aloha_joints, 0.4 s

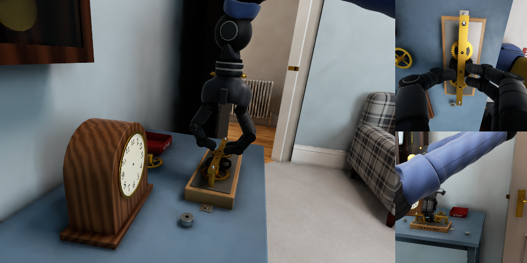R joints 119 31 -116 127 -67 13 -7, 599 -103 81, 1 0 -100, -99 -17 -1, 20, tips 0 -22 159, 15 20 160, -15 20 160. Torso joints 541. Base. Camera 443 401 299, 38 -87 -32, -91 -42 7
[2.073, 0.541, -2.029, 2.213, -1.176, 0.224, -0.122, 0.13, 0.000, -0.022, 0.159, 0.015, 0.020, 0.160, -0.015, 0.020, 0.160, 0.541, 0.000, 0.000, 0.000]

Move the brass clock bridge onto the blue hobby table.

[2.065, 0.541, -2.031, 2.215, -1.173, 0.212, -0.122, 0.09, 0.000, -0.020, 0.158, 0.015, 0.017, 0.160, -0.015, 0.017, 0.159, 0.541, 0.000, 0.000, 0.000]
